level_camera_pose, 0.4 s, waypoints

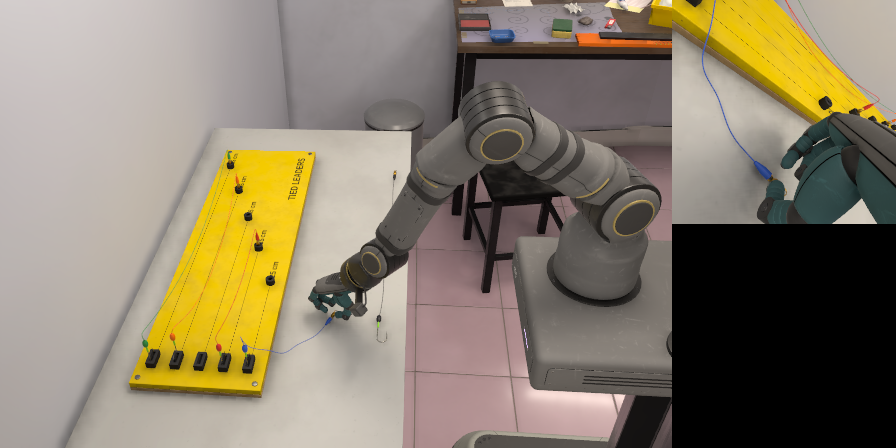R -44 923 877, 2 100 3, -87 0 50, 7, tips 15 25 90, 15 54 91, 5 36 62. Base. Camera 935, -3 63 78, 100 4 0
R489731469502600503413500550007t500500500i500500500m500500500 B500500500

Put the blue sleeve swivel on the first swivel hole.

R488735469502600504414500550007
